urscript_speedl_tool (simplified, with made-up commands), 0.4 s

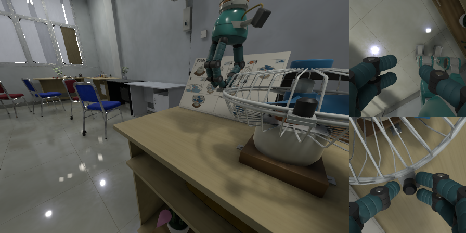R 130 26 340, 0 100 0, -90 0 -43, 18, tips 0 -18 145, 12 17 146, -12 18 147. L -283 -98 129, 0 100 0, 99 0 13, 25, tips 0 22 145, 12 -21 146, -12 -21 146. Base. Camera 197, 0 34 94, 100 0 0

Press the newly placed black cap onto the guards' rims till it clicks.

right: speedl(in_tool([0.000, 0.001, -0.018, 0.00, 0.00, 0.00]), a=5)
right: rq_move(216)
right: set_thumb([0.000, -0.003, 0.001])
right: set_index([0.000, 0.000, 0.000])
right: set_middle([0.000, 0.000, 0.000])
left: speedl(in_tool([0.000, 0.000, 0.000, 0.00, 0.00, 0.00]), a=5)
left: rq_move(203)
left: set_thumb([0.000, 0.000, 0.000])
left: set_index([0.000, 0.000, 0.000])
left: set_middle([0.000, 0.000, 0.000])
set_base([0.000, 0.000, 0.000])
